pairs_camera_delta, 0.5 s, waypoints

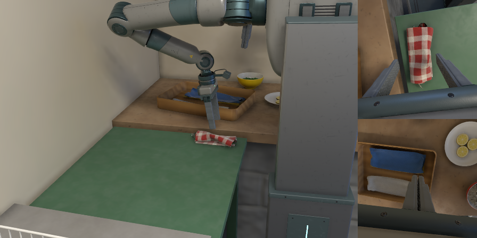R 308 -347 1713, -5 83 55, 85 33 -41, 2. L 148 10 1500, 19 92 34, -28 38 -88, 86. Base. Camera 694, -4 -92 -39

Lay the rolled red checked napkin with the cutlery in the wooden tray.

R: position x=+0 y=+0 z=+0 grip=+4 | L: position x=+6 y=+73 z=+25 rotation rx=+2.1 ry=+2.9 rz=+3.0 | base forward=+0 left=+0 turn_left=+0.0
